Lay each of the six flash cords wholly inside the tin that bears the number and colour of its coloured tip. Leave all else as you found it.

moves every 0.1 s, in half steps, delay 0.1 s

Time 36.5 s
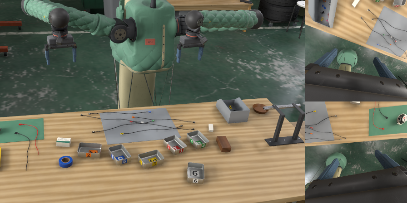C531 R408702670500600500408500462110e349671781 L562705704500600500407500462110e656670786

R501458504e508454490 L501458504e491466490
R501456504e508454490 L500458502e491466490
R501460504e507456488 L500462502e493468489
R501470504e505462488 L501470504e495472489
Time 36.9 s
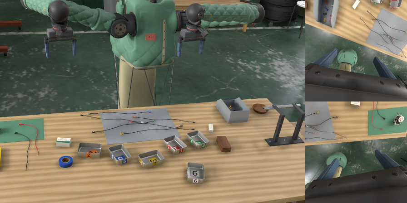C531 R408695670500600500408500462110e349665781 L562697703500600500407500462110e656664786

R501484504 L501484504
hold
hold
hold
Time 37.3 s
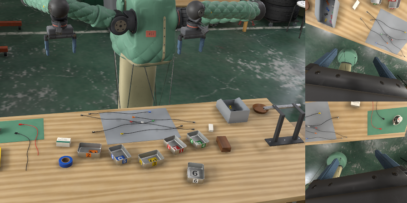C531 R408693670500600500408500462110e349661781 L562695703500600500407500462110e656660786

hold
hold
hold
R499496504
R497498505
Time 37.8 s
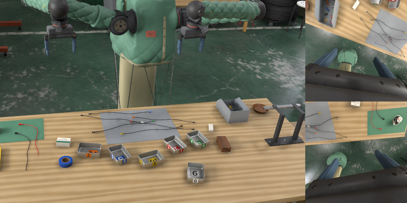C531 R408693670500600500408500462110e349661781 L562695704500600500407500462110e656660786

R495500505500502500500
R493502506500502498500
R491504506500502498500e501500496
R490506509500504498500e501498498
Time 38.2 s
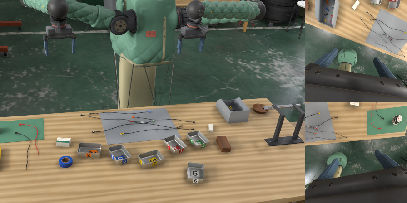C531 R407693670501600500407501463110e348662781 L562695703500600500407500462110e656660786

R488506509500504498500
R488508509501504498500
R485510508501504498500e499508496
R485514508500504498500e498508499
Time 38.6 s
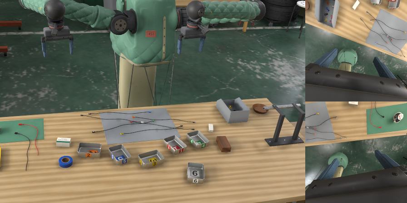C531 R404696672503600500406503466110e346666783 L562695704500600500407500462110e656660786

R486516510499506496500e496512499
R486516512501506496500e496514499
R486518512501504496500e495518497
R486520510501504496500e495518497
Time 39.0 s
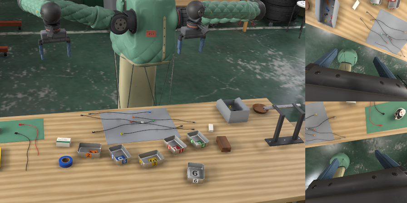C531 R401700672505600500405505469110e344669785 L561695704500600500407500462110e656660786

R486524510501506496500
R488526509501506496500
R490528511503506495500
R494528510503506495500
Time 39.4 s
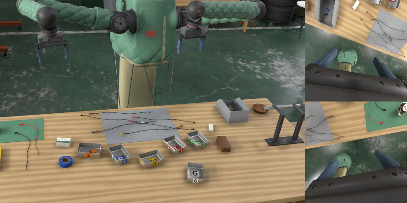C531 R398705674509600501404509473110e341676786 L562695703500600500407500462110e656660786

R496530509503506495500
R500532508500504494500
R502532508500504494500e496538491
R506534507502504493500e498548482
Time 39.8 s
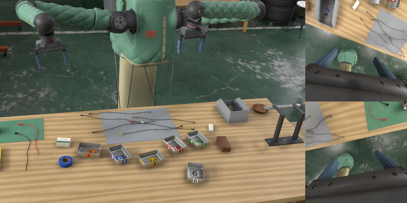C531 R397714674514599502404514477110e339683787 L562695703500600500407500462110e656660786

R512536505503502495500e497558480
R516536504503502495500e500564473
R519534503502502493500e502568468
R525534502502502493500e503570470
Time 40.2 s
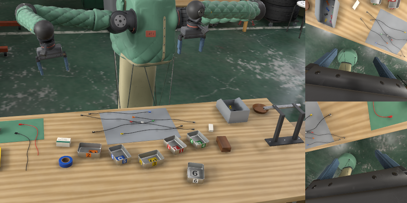C531 R399721675517598504404518479110e338689786 L561695703500600500407500462110e656660786

R529534501503500495500e506572466
R533532498503500495500e509570463
R538530497501500496500e511566460
R545530497501500496500
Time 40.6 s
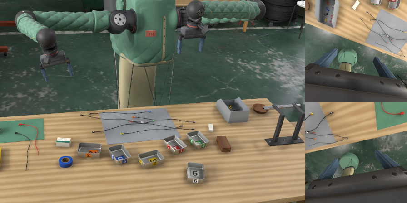C531 R405729674522597506405523480110e338698783 L562695703500600500407500462110e656659786

R549524496503498495500
R552526495503498495500
R554524495501498496500e522550455 Le491508488
R556518494501496496500e522540455
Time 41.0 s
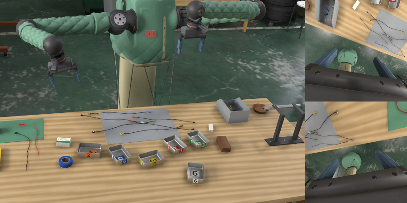C531 R415735672525596508406526480110e341708776 L562695703500600500407500462110e656660786

R566516494e528542448
R573516494501494498500e530538445
R569512495500494498500e531532449
R569506495500494498500e533528449
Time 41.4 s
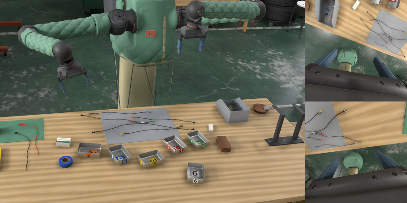C531 R427740670527596510407528478110e345714769 L562695704500600500407500462110e656660786

R569506497500496500500e534524448
R568502500500494500500e536518448
R570498499498494500500e535510450
R570498501499494502500e537510450
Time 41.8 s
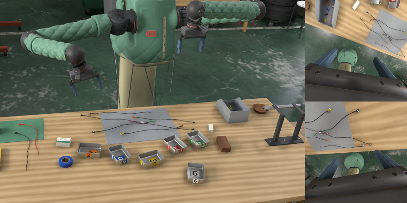C531 R442742669527596511408529474110e350717760 L562695703500600500407500462110e656660786

R568494502499494502500e539506449
R569494503499492502500e541500449
R567492504499492502500e538496453
R565490506499494504500e540496453 L501496504
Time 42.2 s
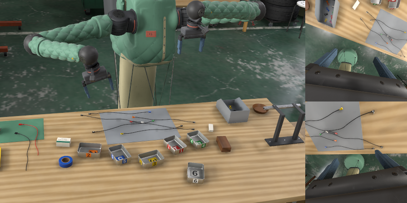C531 R456742669525596511409527469110e357717751 L562695703500600500407500462110e656660786

R564488507497494505500e542488452
R560488508497494505500e539490457
R558486508497494505500e537484460
R554486509498494507500e539480459
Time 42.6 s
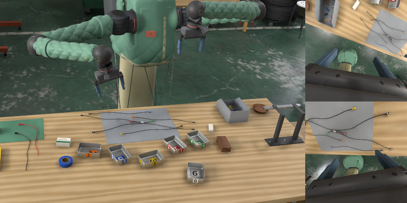C531 R470740669521597511410523464110e364714743 L562695703500600500407500462110e656660786

R552484510496494507500e538478462
R548484509496496507500e534482465
R546484509495496505500e535478468 Le491506488
R539484509497496505500e534478471
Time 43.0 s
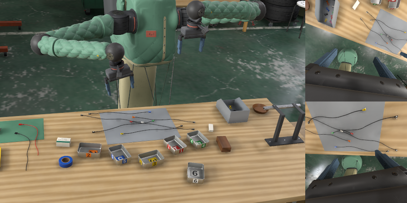C531 R480738671515598509410518460110e370709736 L562695703500600500407500462110e656659786

R537484509498496507500e536478470
R535484508496496507500e533478473
R533484510495496505500e533474475
R529486509495496505500e526472481
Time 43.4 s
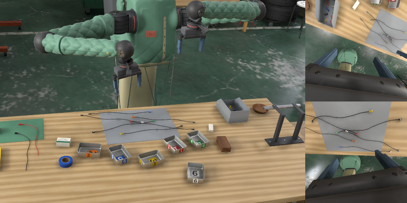C531 R489735672510599507410512457110e376703732 L562695703500600500407500462110e656659786

R525484508495498505500e528476481
R525484508496498507500e526480481
R521486509497498505500e528484481
R518488508497498505500e525484484
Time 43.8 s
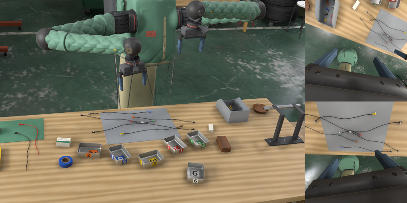C531 R494733673506600504411507455110e380697729 L562695704500600500407500462110e656659786

R516488506497498505500e523480486
R516490506497498505500e523482486
R514488507497500503500e518484489
R512490507497500503500
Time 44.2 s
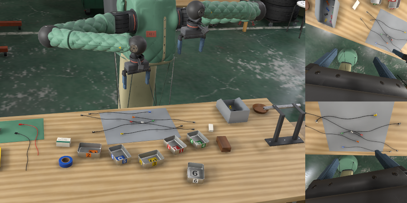C531 R498731674502600502411503454110e384692727 L562695703500600500407500462110e656659786

R508490506
R507492504499498502500
R505494503e513492493
R505496503499500502500
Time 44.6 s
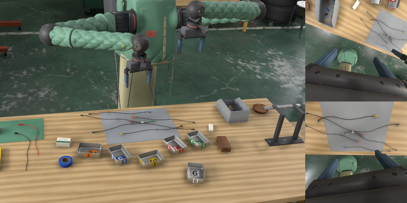C531 R499730675501600501412501453110e385691727 L562695703500600500407500462110e656659786

hold
R501496504
hold
hold
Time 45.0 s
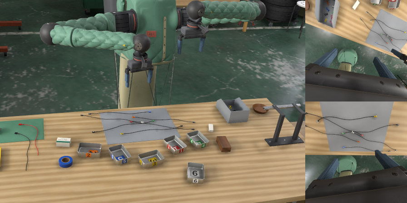C531 R500730675500600500412500453110e385689726 L562695703500600500407500462110e656660786

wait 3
R501494506
R501492506
hold
hold
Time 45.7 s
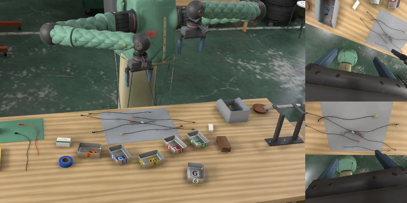C531 R500729675500600500412500453110e385689727 L562695704500600500407500462110e656660786

hold
R493512506500488500460 L511498518
R482530509500472500460 L523498535
R464556513500450500460 L542496562
R452576516500432500460 L554496585e561508555
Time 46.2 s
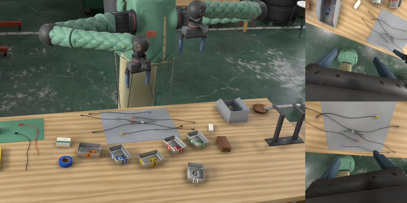C531 R498733675500600500416500445089e383691728 L564695707500600500407500462110e659660788

R443596518500420500460 L566496599e571508569
R443596518500418500460 L565496597e567512570
R444590516500422500480 L556498583
R451578512500432500500 L540500562
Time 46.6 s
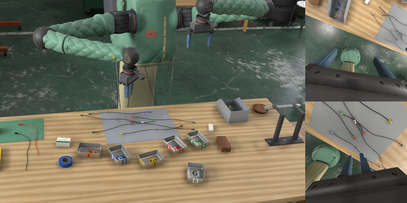C531 R486752679500600500458500409015e373700735 L576695725500600499407500462110e674660804

R465554509500452500500 L523498535
R483526506500474500500 L510498514
R495506503
R499500502500498500500
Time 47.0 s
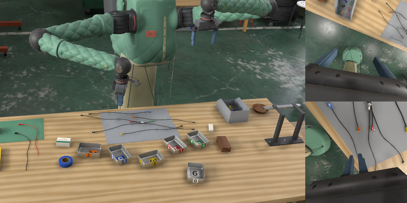C531 R479764680500600500492500400014e367705740 L582695733500600500407500462110e679662811

hold
hold
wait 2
L501496506
Re510492491 L501494506
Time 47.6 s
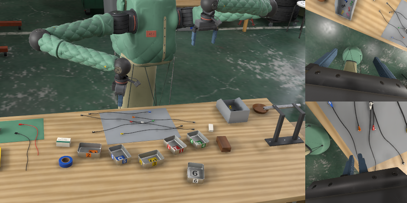C531 R478764680500600500493500400014e367705740 L582695733500600500407500462110e679662811

R503496503
hold
hold
R500522502500498500500
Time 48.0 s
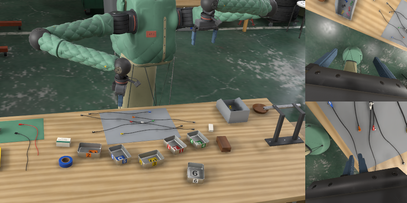C531 R479764680500600500493500400014e367704740 L582694734500600500407500462110e679662811

R500548502
R499554504
R500540502
R501526504
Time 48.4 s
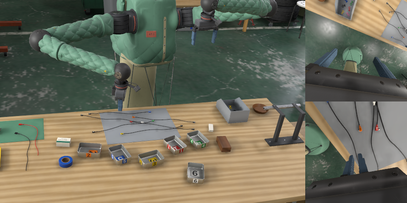C531 R478773680500600501494501400014e367707740 L582694734500600500407500462110e679662811

R501516504
R501508504
R500506502
hold
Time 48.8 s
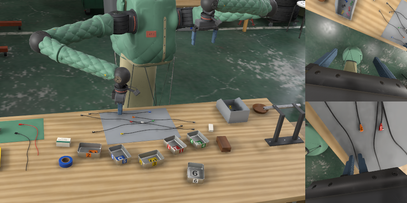C531 R478777681500600500494500400014e367708740 L582694734500600500407500462110e679662811

hold
hold
R500500502
R500498502500500500497
hold
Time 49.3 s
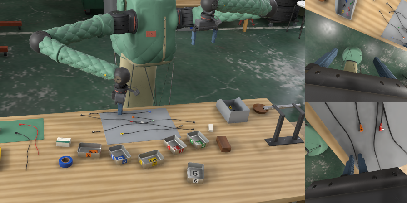C531 R478777681500600500494500400013e367708740 L582695734500600500407500462110e679662811

hold
R501498504500500500497
hold
R501498504500500500497
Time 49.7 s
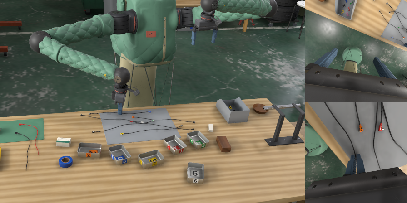C531 R478777680500600500494500400005e367708740 L582694734500600500407500462110e679662811

hold
hold
R501494504
R501474504
R500448502500500500507
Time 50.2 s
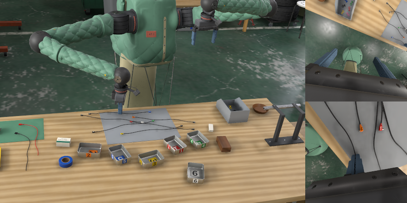C531 R478776681500600500494500400001e367708740 L582695734500600500407500462110e679662811

R500418502e509474494
R500396502
R503388503
R501398504
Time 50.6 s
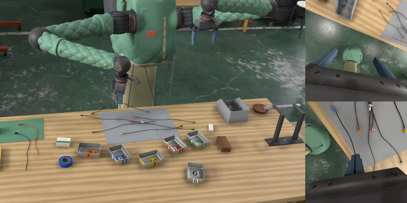C531 R478757681500600500494500400002e367702740 L582694734500600500407500462110e679662811

R500420502
R500448500
R502468501
R502476501
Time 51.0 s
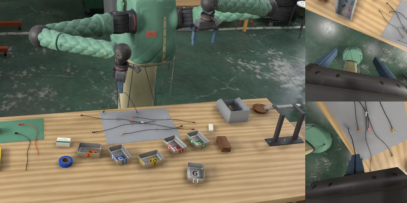C531 R478745680500600500494500400002e367700740 L582694734500600500407500462110e679662811

R502476500500496500500
R500474494500494500500
R503466481498486500500e520484483
R504456466498476500500
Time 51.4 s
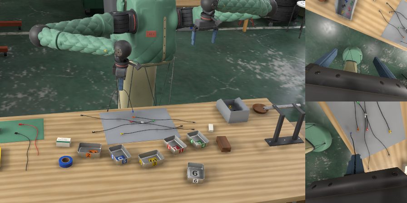C531 R478740679500600500498500400002e368699740 L582694734500600500407500462110e679662811

R505452447500466500500
R505452431500456500500
R508466416498446500500
R506480402498438500500e557490455
